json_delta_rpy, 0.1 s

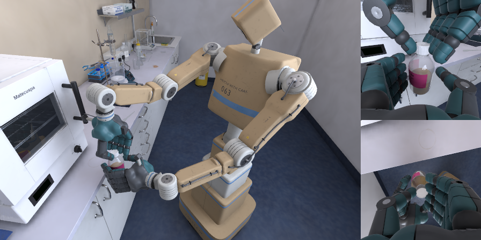R 702 -123 155, 0 -1 -100, -85 -53 1, 21, tips 0 -24 179, 43 22 183, 14 22 183, -14 22 183, -43 22 183. L 700 -111 75, 37 -91 -18, -93 -37 0, 80, tips 0 55 180, 43 -51 184, 14 -51 184, -14 -51 184, -43 -51 184. Camera 846 474 726, -52 -63 -58, -79 62 4

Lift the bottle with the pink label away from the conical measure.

{"right": {"grip": 0.04}, "left": {"position": {"x": -1.3, "y": 0.3, "z": -0.3}, "grip": 0.37, "thumb": {"thumb_x": 0.0, "thumb_y": -3.2, "thumb_z": 0.0}, "index": {"index_x": 0.0, "index_y": 4.3, "index_z": 0.0}, "middle": {"middle_x": 0.0, "middle_y": 4.3, "middle_z": 0.0}, "ring": {"ring_x": 0.0, "ring_y": 4.3, "ring_z": 0.0}, "little": {"little_x": 0.0, "little_y": 4.3, "little_z": 0.0}}}
